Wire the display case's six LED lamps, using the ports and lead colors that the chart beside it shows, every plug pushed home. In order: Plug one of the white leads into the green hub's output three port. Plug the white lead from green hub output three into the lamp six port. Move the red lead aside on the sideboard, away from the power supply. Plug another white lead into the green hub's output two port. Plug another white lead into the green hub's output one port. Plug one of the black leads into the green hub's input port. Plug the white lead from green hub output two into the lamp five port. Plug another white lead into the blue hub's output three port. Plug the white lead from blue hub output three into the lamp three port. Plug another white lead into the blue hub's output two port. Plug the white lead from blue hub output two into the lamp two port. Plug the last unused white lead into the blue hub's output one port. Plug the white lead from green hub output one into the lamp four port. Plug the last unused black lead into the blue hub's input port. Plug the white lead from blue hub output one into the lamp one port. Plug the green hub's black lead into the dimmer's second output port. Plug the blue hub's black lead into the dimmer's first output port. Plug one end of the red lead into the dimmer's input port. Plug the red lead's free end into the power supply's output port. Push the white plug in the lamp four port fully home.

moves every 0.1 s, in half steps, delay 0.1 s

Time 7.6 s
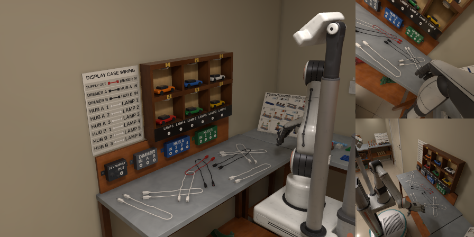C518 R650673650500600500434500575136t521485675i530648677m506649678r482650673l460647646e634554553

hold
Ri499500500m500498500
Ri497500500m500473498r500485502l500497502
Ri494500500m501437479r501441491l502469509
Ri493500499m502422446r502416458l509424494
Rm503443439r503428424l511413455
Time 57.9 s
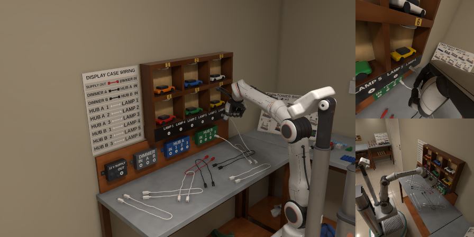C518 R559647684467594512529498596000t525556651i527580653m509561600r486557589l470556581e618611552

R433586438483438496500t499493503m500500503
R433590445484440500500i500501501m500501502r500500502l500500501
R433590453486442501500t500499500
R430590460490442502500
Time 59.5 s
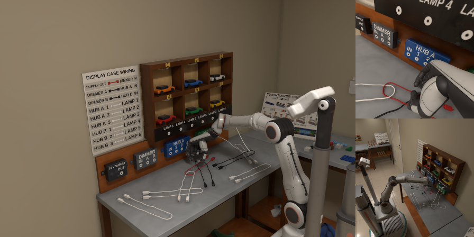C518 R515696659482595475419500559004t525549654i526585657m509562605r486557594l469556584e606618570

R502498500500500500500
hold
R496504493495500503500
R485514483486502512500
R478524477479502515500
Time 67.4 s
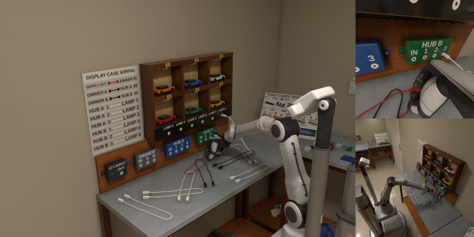C518 R534704688450587496492500600003t525547655i526581657m509562605r486557593l470556584e611617569

R501498498t500507498i501494497m500500495r500500496
Rt500503499i500497499m500500495r500500496l501501496
Rt500503499m500500495r500500496l501501496
R500500500m500500496r500501496
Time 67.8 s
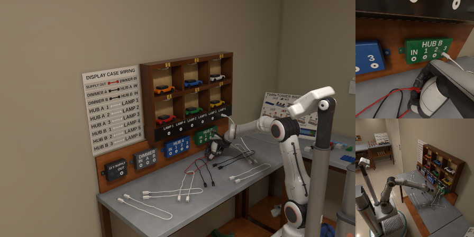C518 R534705688450587496492500600000t525549654i526579656m509562599r486557588l470557580e611617569

Rt500504499i501496499m500500496r500501496l500501497
Rm500500496r499501496l500501497
Rt500506498i501495498m500500496r499501496l500501497
Rt500507498i501494497m500501496l500501497
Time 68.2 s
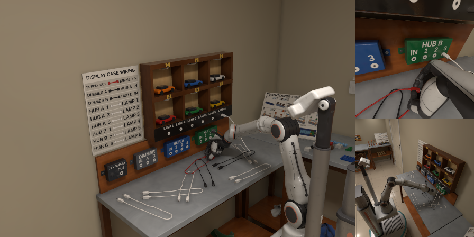C518 R534705688450587496492500600000t525549654i526579657m509562594r486558583l470558576e611617569

Rt500508497i501493496r500502498
Rt500509497i501492496m500502498r500502498l500501498
Ri501491496
Rm500501499r499502499
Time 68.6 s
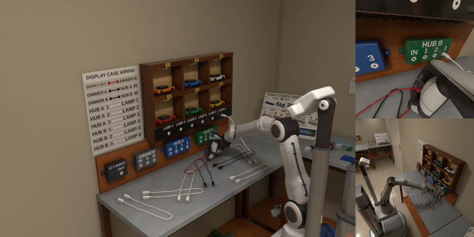C518 R534705688450587496492500600000t525550654i526579656m509563590r486560580l469559573e611617569

R501498498t500510496i502490495r499502499
R508482490t500511496
R518460481t500509496i502491495
R527442467501502498500t500508497i501492496
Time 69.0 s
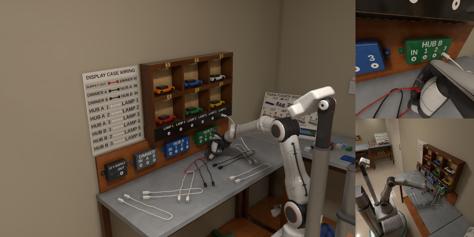C518 R535702687450587496492500600000t525550655i526579657m509564589r485561579l469560572e613615566

R530440455500504492500t500507497i501493497m500500499
R526452454501506487500t500508496i501492496
R519466458504510483500t501509496i502491495
R510474465508510482500t501510496i502490495
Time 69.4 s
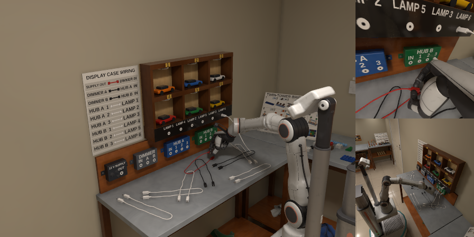C518 R541692678455590500497499600000t525550654i526579657m509564589r485561579l469560572e617611553

R503474470510510483500t501511495i502489494
R496472474513508485500
R486466477517506484500i502489495
R477456475519504485500
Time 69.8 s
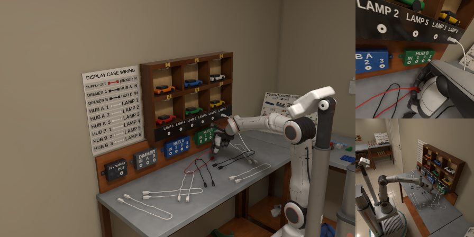C518 R542686673466593511504489599000t525550654i526579657m509564588r485561579l469560572e619610545

R472446470521502486500
R469432465526502487500
R467420459526502487500
R472412453523502486500
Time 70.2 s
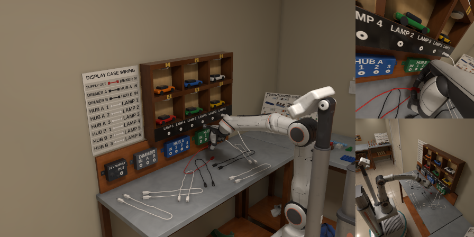C518 R536673667476593529504471596000t525550655i526579657m509564588r485561579l469560572e622609539

R479410450521502485500
R487410446517502484500
R494410444513504485500
R503414444511508485500
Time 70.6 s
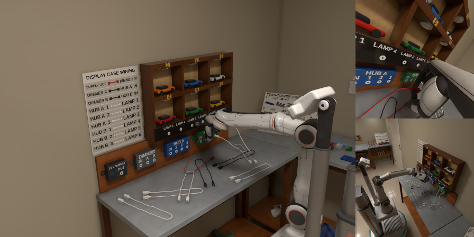C518 R533653656487589543502457590000t525550655i526579657m509564588r485561579l469560572e627609535

R506414443508508484500
R508416442506510484500
R511414444506512484500
R509414446507514486500
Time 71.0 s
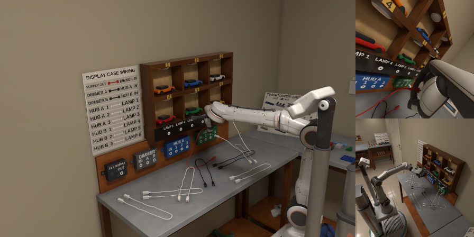C518 R535635644500586551504449586000t525550655i526579657m509564588r485561579l469560572e629609534

R508414449508514490500
R507412453510516491500
R505410455513518493500
R501408454514518497500
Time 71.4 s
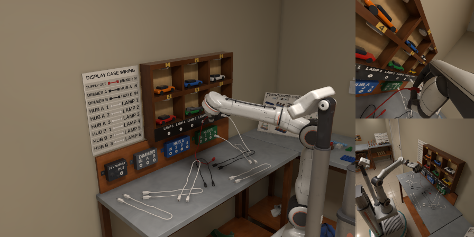C518 R538615634511581557510442581000t525550655i526579657m509564588r485561579l469560572e625609536

R500410457514516499500
R500410459516516498500
R500412457518514498500
R502412456518514500500
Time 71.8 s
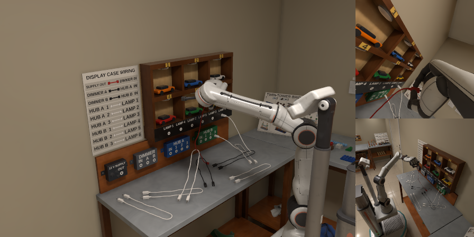C518 R538594624518573565519432571000t525550655i526579657m509564588r485561579l469560572e617610538

R505410455518512500500
R507412455518512498500
R512412456518512498500
R512414456520510497500
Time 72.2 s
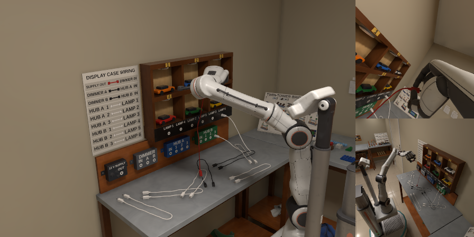C518 R539574614524564573525423559000t525550655i526579657m509564588r485561579l469560572e609611538

R516412457520510497500
R519412462519508495500
R525420475517504492500
R529440499510496489500
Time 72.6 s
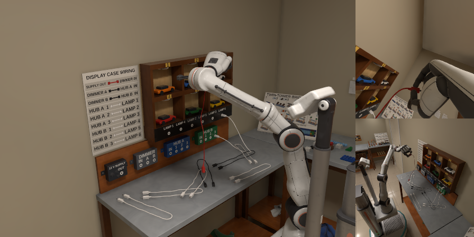C518 R543555606529552580526415546000t525550655i526579657m509564588r485561579l469560572e603612536

R528466520501488489500
R523486527498486490500
R515498521496488493500
R507502511
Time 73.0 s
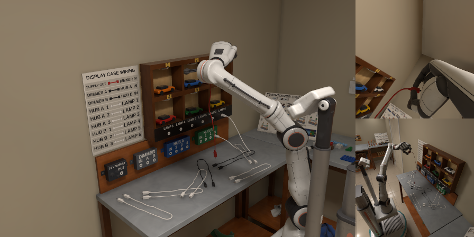C518 R548548609527550582517413547000t525550655i526579657m509564588r485561579l469560572e610610537

hold
Rt500509496i502491495
Rt499506498i501494497
Rt499505498i501495497
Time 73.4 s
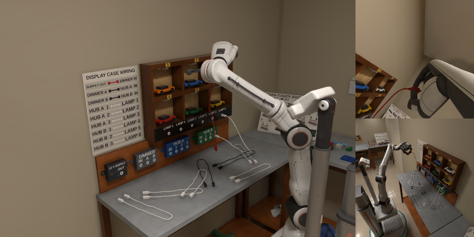C518 R548548610526550583515413548000t525550655i526579657m509564588r485561579l469560572e612610537

hold
R503500503t500505498
hold
R503500503
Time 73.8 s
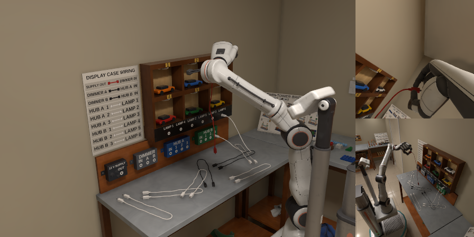C518 R548549610526550583515413548001t524549655i526579657m509564588r485561579l469560572e612610537

hold
hold
hold
hold
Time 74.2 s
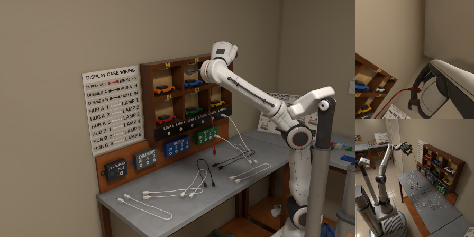C518 R548549610526550583515413548001t524549655i526579657m509564588r485561579l469560572e612610537

hold
hold
hold
hold
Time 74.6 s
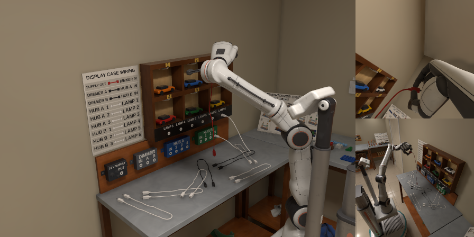C518 R548549610526550583515413548001t524549655i526579657m509564588r485561579l469560572e612610537

hold
hold
hold
hold
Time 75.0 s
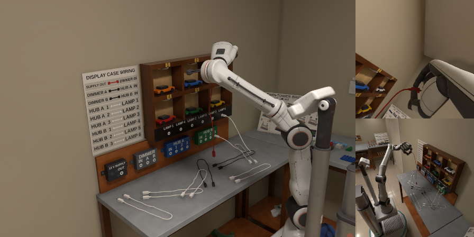C518 R548549610526550583515413548001t524549655i526579657m509564588r485561579l469560572e612610537

hold
hold
hold
hold
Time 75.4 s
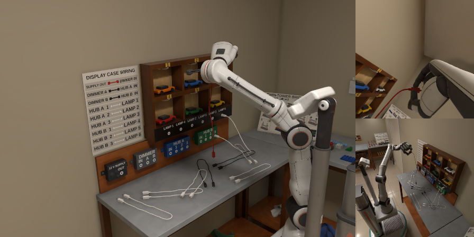C518 R548549610526550583515413548001t524549655i526579657m509564588r485561579l469560572e612610537

hold
hold
hold
hold
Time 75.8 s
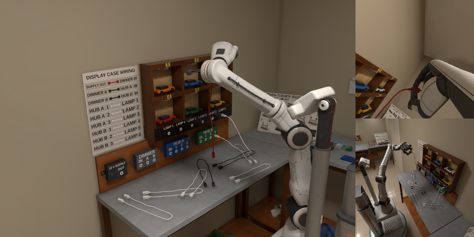C518 R548549610526550583515413548001t524549655i526579657m509564588r485561579l469560572e612610537

hold
hold
R527496516505504503500
R552494535508510506500
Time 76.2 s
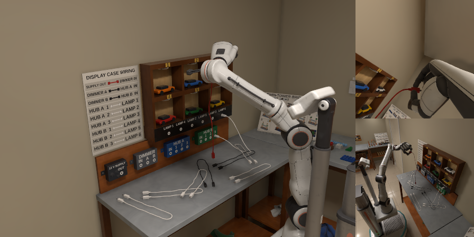C518 R549549610526550583515413547001t524549655i526579657m509564588r485561579l469560572e613610537

R578492551511514510500t501506498i501494497
R591494558511518510500
R604496561508522508500t501507497i501493497m500500501
R606500560506522509500t501508497i501492496
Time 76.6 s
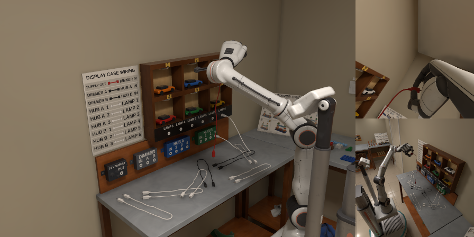C518 R566547622533545583526411538001t525549655i526579657m509564588r485561579l469560572e623609537

R606504560498524509500t502509496i502491495
R607506564492526508500t502510496i502490495
R605508567483526508500t501511495i502489494
R602512570477524508500
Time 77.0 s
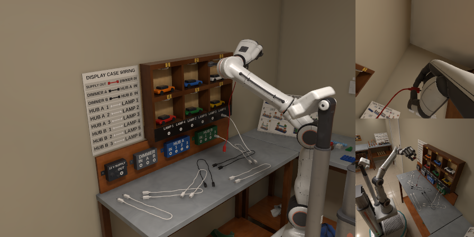C518 R590549635544551574539415535000t525550655i526579657m509564589r485561579l469560572e624609537

R600516570475522508500
R598522572475520506500
R598526572479514505500
R596532573483510504500
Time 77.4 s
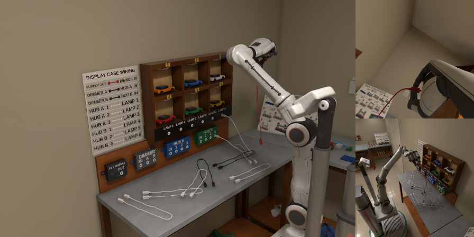C518 R612554650551567555549425545000t525550655i526579657m509564589r485561579l469560572e616610546

R594540571488508501500
R588550571493504498500
R579566563
R569580553
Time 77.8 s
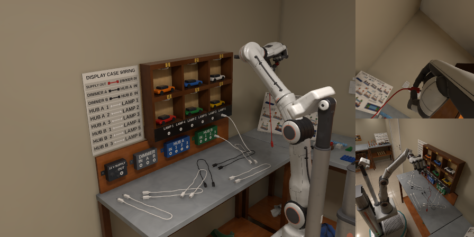C518 R631564665552572546553431550000t525550655i526579657m509564589r485561579l469560572e620610547

R559594547
R552602543506498500500
R547608542506498500500
R546608542506500500500
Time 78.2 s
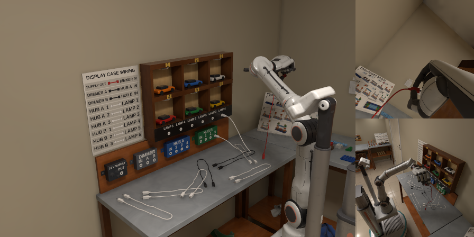C518 R644585676552571548552430548000t525550655i526579657m509564589r485561579l469560572e625609537

R544608545506500499500
R541608548
R535606551
R530610554498500500500
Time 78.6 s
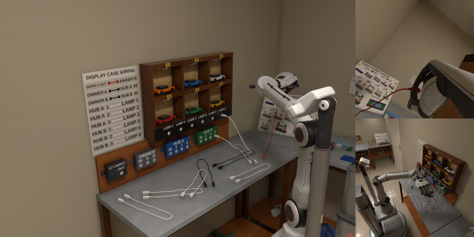C518 R653608686552569550552428546000t525550655i526579657m509564589r485561579l469560572e625609537

R520610555494500501500
R511608553491500506500
R502610551488500511500
R494612551487500514500
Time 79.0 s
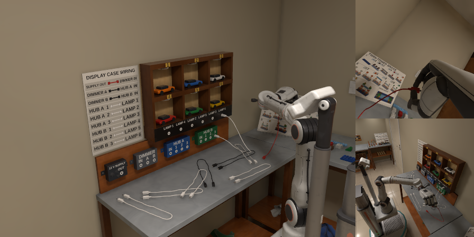C518 R657632698550574546554432550000t525550655i526579657m509564589r485561579l469560572e623610548

R487610548485498516500
R484610545486498518500
R482608544486500518500
R482610546486500518500
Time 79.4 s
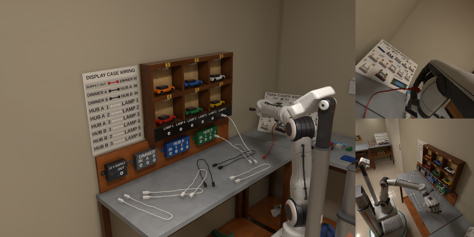C518 R654657709540584537561445557000t525550655i526579657m509564589r485561579l469560572e622613562

R482610546488498519500
R480606544493496522500
R472600544497492530500
R465592542499486537500
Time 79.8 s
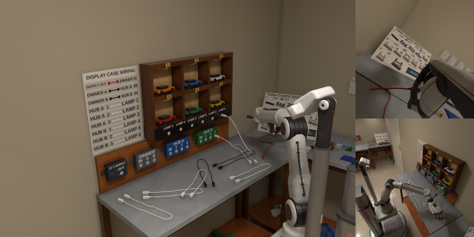C518 R649682719526592530568461562000t525550655i526579657m509564589r485561579l469560572e622618575

R464556528505484544500
R462522514509482545500
R470504503511482543500
R478504501507484537500
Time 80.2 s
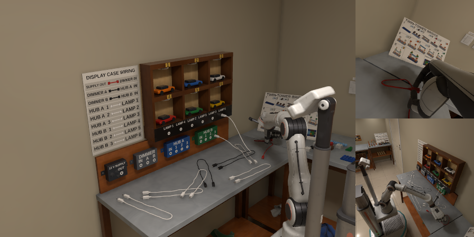C518 R639694725493594533569481570000t525550655i526579657m509564589r485561579l469560572e625619576

R484516504503486530500
R489526507502488526500
R494532508501492522500
R498530507500494518500
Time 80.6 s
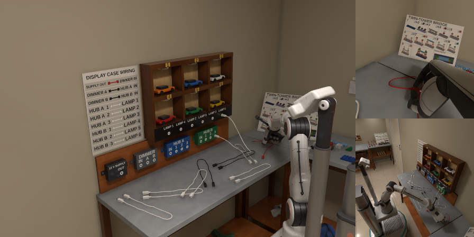C518 R634699726470590533565494575000t525550655i526579657m509564589r485561579l469560572e628620578

R499522504501496512500
R499514502502496508500
R500504500501498504500
R501498498500500502500t500508497i501493496m500500499
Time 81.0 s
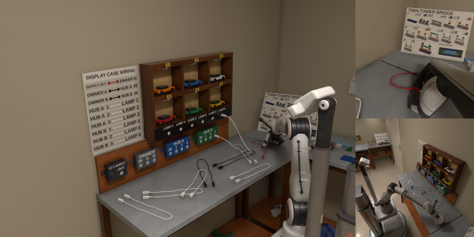C518 R634704728462587532563500577000t525550655i526579657m509564589r485561579l469560572e630621580

Rt500505498i501495498
hold
hold
hold
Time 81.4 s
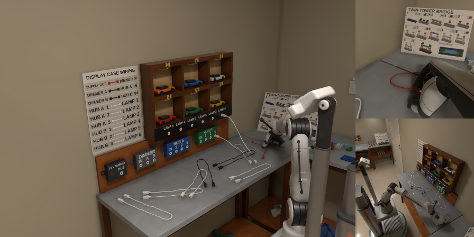C518 R634704727461587532563500577001t525550655i526579657m509564588r485561579l469560572e630621580

R497498497
R497496495
R497496497
hold
